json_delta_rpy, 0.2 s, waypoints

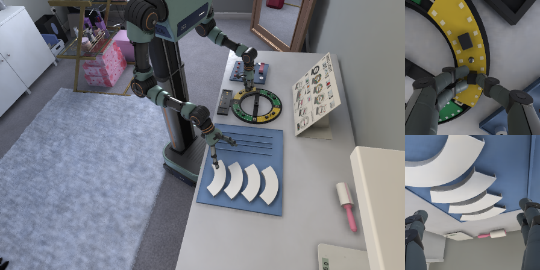R 471 -290 137, 55 0 -83, 0 100 0, 126, tips 0 -75 146, 12 74 147, -12 74 147. L 279 274 45, 0 -1 -100, -84 55 -1, 9, tips 0 13 145, 12 -13 146, -12 -13 146. Base. Camera 845 -866 1121, -42 48 -77, 81 58 -8

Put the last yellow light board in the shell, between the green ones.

{"right": {"index": {"index_x": 0.0, "index_y": -0.1, "index_z": 0.0}, "middle": {"middle_x": 0.0, "middle_y": -0.1, "middle_z": 0.0}}, "left": {"position": {"x": 0.1, "y": 0.3, "z": -5.2}, "grip": 0.00, "thumb": {"thumb_x": 0.0, "thumb_y": -9.2, "thumb_z": -4.2}, "index": {"index_x": 0.0, "index_y": 7.1, "index_z": -2.8}, "middle": {"middle_x": 0.0, "middle_y": 8.0, "middle_z": -4.0}}}
